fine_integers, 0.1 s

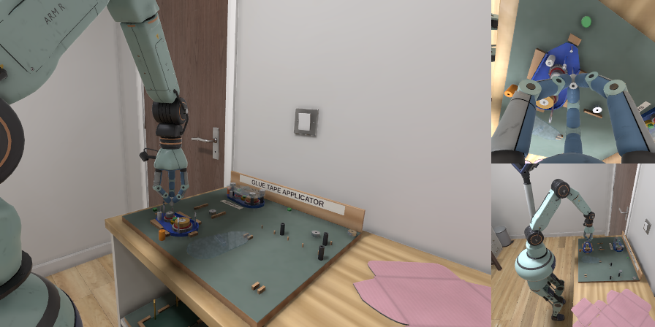R 400 227 78, -1 0 -100, 100 -4 -1, 6, tips 0 -11 146, 10 6 146, -9 6 146. Base. Camera 15 -418 357, 72 66 -23, 68 -73 4
40012,22692,7763,-22628,-21678,69,625,0,-1105,14599,1016,551,14590,-917,566,14627,0,0,0

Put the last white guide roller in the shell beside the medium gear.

40005,22689,7284,-22623,-21683,72,0,0,-114,14073,-211,-221,13800,400,-219,13794,-14,-2,0
